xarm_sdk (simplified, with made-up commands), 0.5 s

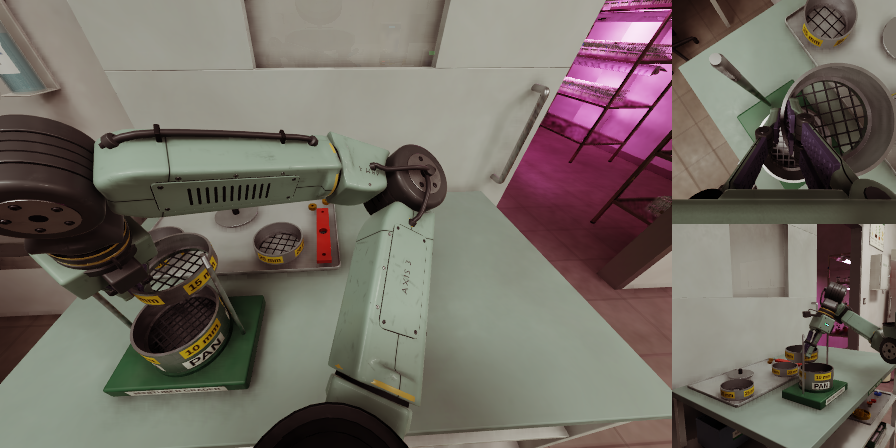R 475 298 179, 26 37 -89, 82 -57 0, 7. Base. Head -3 40. Camera 241 -4 488, 76 -4 -64, -5 -100 0
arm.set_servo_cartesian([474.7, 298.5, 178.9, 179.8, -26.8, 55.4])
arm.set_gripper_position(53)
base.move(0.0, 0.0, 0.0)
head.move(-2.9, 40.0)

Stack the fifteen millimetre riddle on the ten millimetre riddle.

arm.set_servo_cartesian([413.1, 285.2, 168.3, 180.1, -26.7, 57.8])
arm.set_gripper_position(3)
head.move(-3.0, 40.0)
